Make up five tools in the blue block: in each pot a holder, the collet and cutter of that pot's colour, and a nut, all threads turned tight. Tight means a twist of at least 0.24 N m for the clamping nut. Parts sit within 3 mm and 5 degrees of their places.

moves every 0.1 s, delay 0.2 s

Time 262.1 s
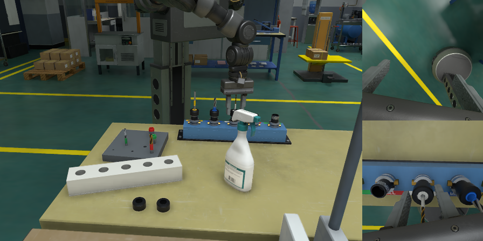C523 R554600503500600499407500462042e506492491 L664518635500600500421500439110e631436688

R500501500500440500500e500502500
R500500500500440500500e500501500
R499500500500440501500e499503499
R500499500500441500500
R500500500500440500500e500502500
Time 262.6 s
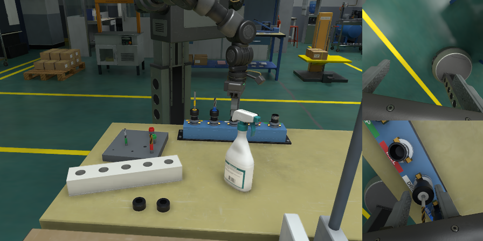C523 R553600503500600500485500401042e506492491 L664518635500600500421500439110e631437688

R500500500500440500500
R499500500500440500500e498502499
R500500500500441500500
R499501500500441500500e497503498
R500499500500441500500
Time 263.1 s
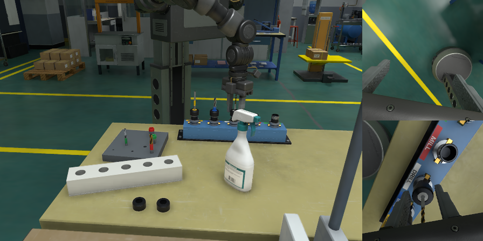C523 R553600503500600500577500437042e507492491 L664518635500600500421500439110e631437688

R499500499500443500500
R501500500500453500500
R500500500500468500500
R500499500500484500500
R499500500500494500500
